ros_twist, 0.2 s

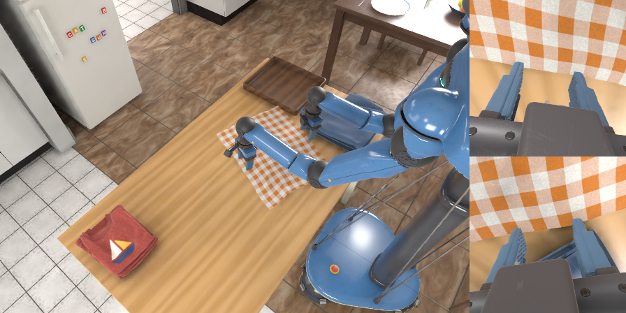R 475 -72 52, 2 -1 -100, 89 -46 2, 57. L 599 224 52, 2 -1 -100, -91 40 -2, 56. Base. Camera 94 893 1213, 38 -46 -80, -79 -62 -2

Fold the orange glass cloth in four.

right_twist: {linear: {x: 0.017, y: -0.011, z: -0.007}, angular: {x: 0.02, y: 0.02, z: 0.00}}
right_gripper: {position: 0.057}
left_twist: {linear: {x: 0.016, y: -0.009, z: -0.006}, angular: {x: 0.03, y: 0.04, z: 0.01}}
left_gripper: {position: 0.056}
cmd_vel: {linear: {x: 0.000, y: 0.000}, angular: {z: 0.00}}
